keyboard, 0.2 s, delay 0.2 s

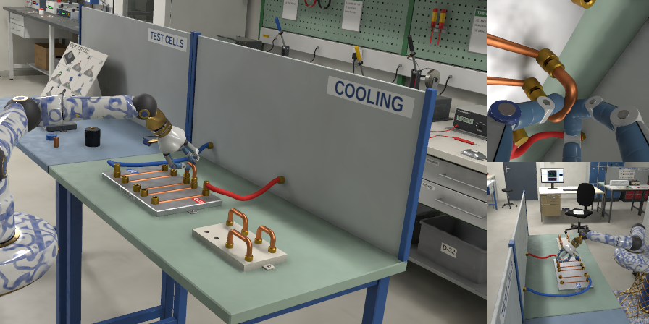R -114 588 1867, 53 74 41, 60 -67 45, 6, tips 0 -13 145, 5 9 143, -5 8 143. Base. Camera 679, 2 29 96, 100 -8 0

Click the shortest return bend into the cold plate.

> r7 z23
